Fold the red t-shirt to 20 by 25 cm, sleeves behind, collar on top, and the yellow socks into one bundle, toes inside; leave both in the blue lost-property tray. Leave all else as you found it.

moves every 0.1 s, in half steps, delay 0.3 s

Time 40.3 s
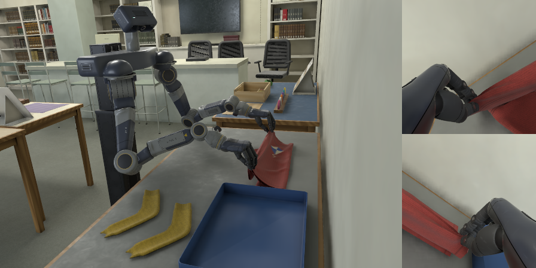C518 R540624530546587484583451472000t514538625i522550626m504552626r488547622l473549610e420617534 L577623628546587484417549528001t516464625i522448626m506449626r487452622l472451609e475620690

R487508505500500498500 L487508505500500498500
R483512506499500496500 L483510508499500496500
R481514506499500496500 L479512508499500496500
R479516506497498496500 L477514509499500496500
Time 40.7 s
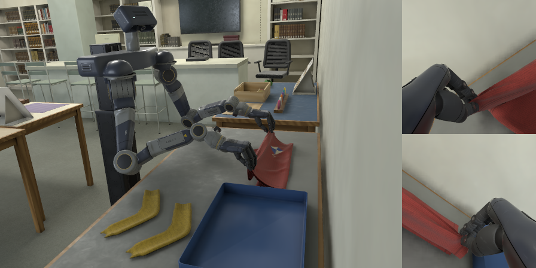C518 R539624530546587484583452472000t514538625i522550626m504552626r488547622l473549610e420618535 L577624629546587484417548528001t516464625i522448626m506449626r487452622l472451609e474621690

R477516507497500496500 L477514507499500496500
R477516507499500496500 L477514509499500496500
R479514506499500496500 L475516509499500496500
R479514506499500496500 L475516509499500496500
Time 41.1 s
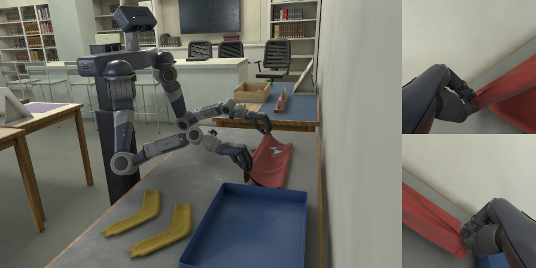C518 R535627532548586484582449473000t514538625i522550626m504552626r488547622l473549610e414621540 L573627630548586483418551528001t516464625i522448626m506449626r487452622l472451609e467624688

R477516509499500496500 L477514509499500496500
R477516509e477510535 L477514509499500496500
R479514506500500498500 L475516509499500496500
R479512506498500498500 L477514507
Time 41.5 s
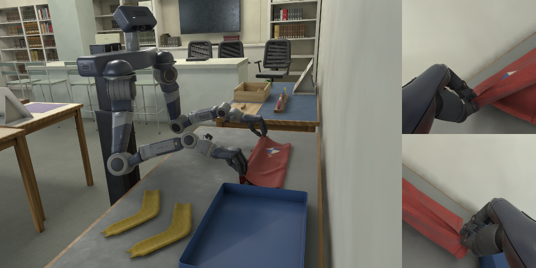C518 R531631533551584483580446473000t514538625i522550626m504552626r488547622l473549610e409625549 L568630632550585483420553527001t516464625i522448626m506449626r487452622l472451609e457627685

R479512506497500496500 L477514507500500498500
R479512506 L477514509497500496500
R481512506500500498500e476494491 L479512508
R483510506e476492483 L481510506500500498500
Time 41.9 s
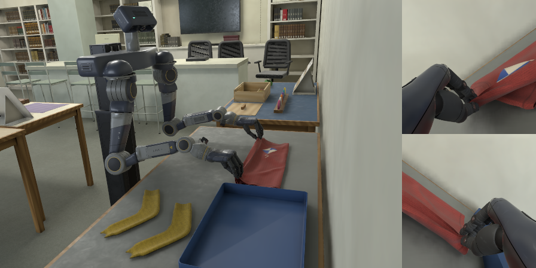C518 R527634534552583482579445474000t514538625i522550626m504552626r488547622l473549610e404626557 L563633633553583482421555527001t516464625i522448626m506449626r487452622l472451609e448628679

R487508505e483492485 L485508505
R489504504e487494488 L489506506
R492502502500500500500
hold
